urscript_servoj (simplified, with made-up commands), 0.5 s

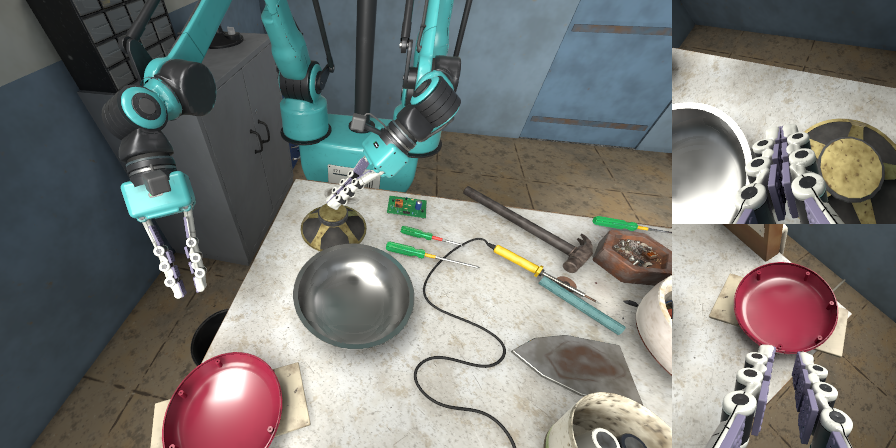R joints 6 28 117 30 59 131, 730 -144 175, 56 37 -74, 56 -83 1, 18. L joints 2 3 134 42 72 109, 472 28 148, 33 -63 -70, -88 -47 0, 0. Torso joints 35. Camera 943 145 579, -67 -17 -72, -22 97 -2
right: servoj([0.1088, 0.4937, 2.0376, 0.5277, 1.0318, 2.2828])
right: rq_move(216)
left: servoj([0.0289, 0.0527, 2.3344, 0.7353, 1.2500, 1.9053])
left: rq_move(255)
set_torso([0.035])

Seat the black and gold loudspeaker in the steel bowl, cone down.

left: servoj([0.0257, 0.0698, 2.4688, 0.7546, 1.3089, 1.8392])
left: rq_move(74)
